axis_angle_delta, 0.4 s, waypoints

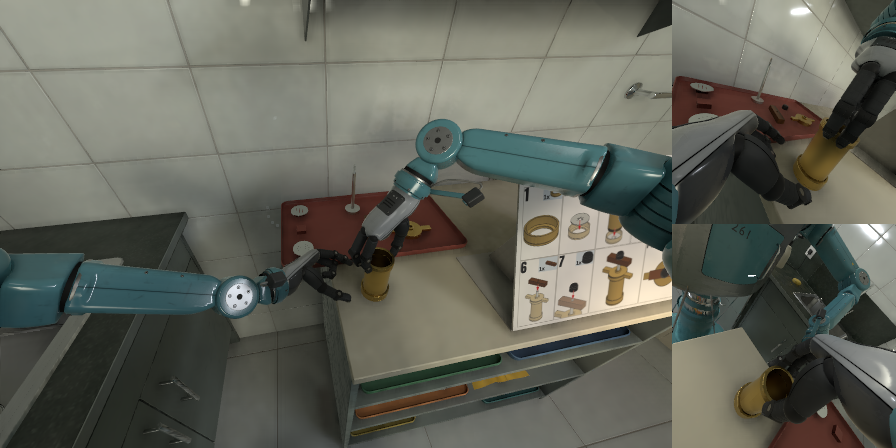R 479 -153 106, 0 -1 -100, -32 95 -1, 49, tips 15 14 124, 24 78 126, 5 78 125. L 494 -92 38, -23 -88 -42, -97 26 -1, 50, tips 15 -2 125, 15 -91 125, 6 -44 74. Base. Head -10 40. Camera 184 -15 456, 75 -13 -64, -17 -98 0

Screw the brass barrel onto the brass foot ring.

right position: -0.1 0.1 -0.3; rotation: 0.00 0.01 1.00 42.3; gripper: 3.4; thumb: 0.3 3.2 -0.8; index: -0.2 -1.7 -0.3; middle: 0.1 -1.6 -0.5
left position: 0.0 0.0 0.0; rotation: 0.66 0.74 0.10 0.5; gripper: 5.0; thumb: 0.0 0.0 0.0; index: 0.0 0.0 0.0; middle: 0.0 0.0 -0.1
base: 0.0 -0.1 0.0
